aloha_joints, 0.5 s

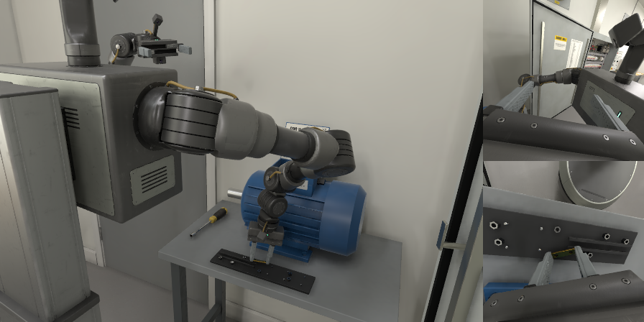R joints 72 31 -117 93 -50 -10 121, 447 -222 30, -7 13 -99, -46 88 15, 43. L joints 72 29 -24 116 -58 44 -89, 370 61 673, -46 -89 -7, -88 46 -6, 110. Torso joints 779. Base. Camera -394 -632 701, 81 47 -33, 51 -86 2
[1.258, 0.508, -0.416, 2.019, -1.010, 0.773, -1.548, 1.00, 1.262, 0.545, -2.035, 1.616, -0.874, -0.166, 2.113, 0.39, 0.779, 0.000, 0.000, 0.000]

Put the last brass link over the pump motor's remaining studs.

[1.260, 0.507, -0.416, 2.017, -1.011, 0.773, -1.547, 1.00, 1.440, 0.610, -2.049, 1.987, -0.982, -0.440, 2.218, 0.35, 0.778, 0.000, 0.000, 0.000]
